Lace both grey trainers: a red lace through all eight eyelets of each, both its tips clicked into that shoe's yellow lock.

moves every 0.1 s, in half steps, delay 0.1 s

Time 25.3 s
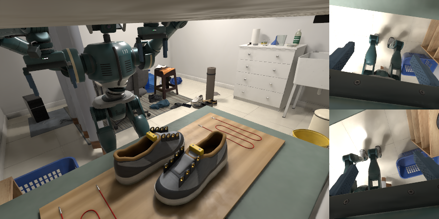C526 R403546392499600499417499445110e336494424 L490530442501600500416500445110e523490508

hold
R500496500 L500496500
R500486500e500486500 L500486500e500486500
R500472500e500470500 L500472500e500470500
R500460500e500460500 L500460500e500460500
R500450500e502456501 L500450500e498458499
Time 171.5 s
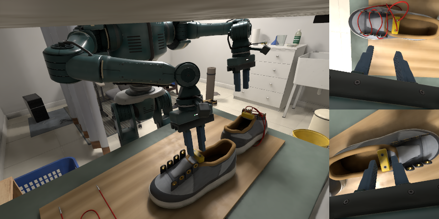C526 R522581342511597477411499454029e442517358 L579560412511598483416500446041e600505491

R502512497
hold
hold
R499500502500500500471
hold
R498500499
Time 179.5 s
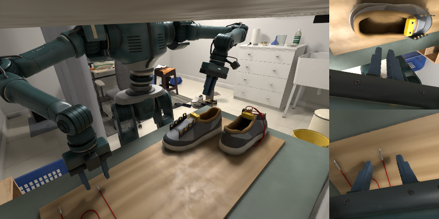C526 R447601338500600501576499565042e383524371 L545567420471594483412467465012e600512494

R502510494
R502510494
R501510496498500499500
R501510496
R502510494
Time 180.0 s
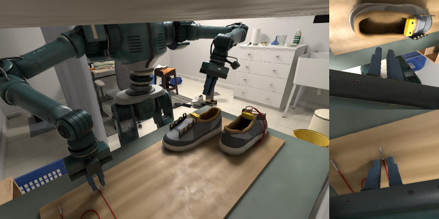C526 R448604337501600500576499565015e384526370 L546567420471594483412467465012e600512494

R502510494
R501510498
R500508500
R500506500
R500506500
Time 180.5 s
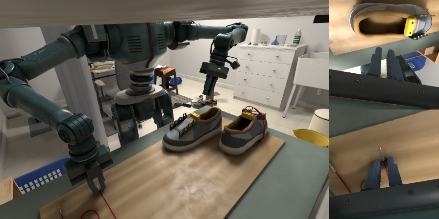C526 R448607336501600500576499565015e385527370 L545567420471594483412467465012e600512494

R500506500
R500506500
R500506500
R500506500
R500500500
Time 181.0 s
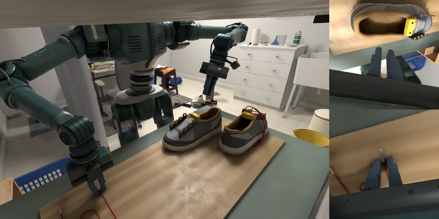C526 R448608336501600500576499565015e386527370 L545567420471594483412467465012e600512494

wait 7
R500500500500500500485
hold
hold
hold
hold
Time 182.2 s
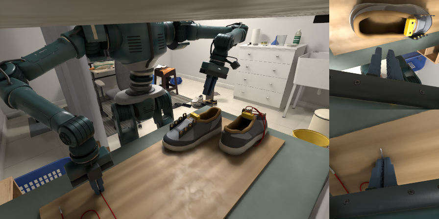C526 R448608336501600500576499565003e385527370 L545567420471594483412467465012e600512494

hold
hold
hold
hold
hold
